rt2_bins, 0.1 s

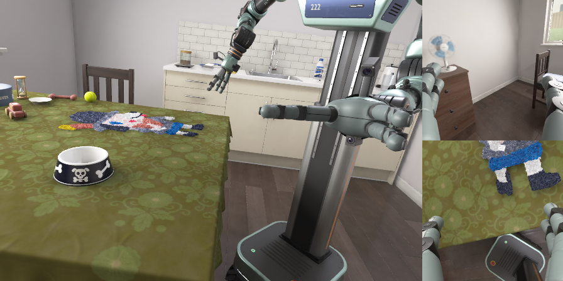R 272 -379 234, 34 -24 -91, -83 -53 -17, 126, tips 0 -75 146, 12 74 147, -12 74 147. L 740 348 346, 100 6 8, 7 -99 -12, 126, tips 0 75 145, 12 -74 147, -12 -74 147. Camera 1040 491 417, -63 -70 -34, -77 64 10

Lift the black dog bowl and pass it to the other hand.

0 128 128 128 128 128 128 0 128 128 128 128 128 128 128 128 128 134 118 125 119 140 126 0 128 128 128 128 128 128 128 128 128
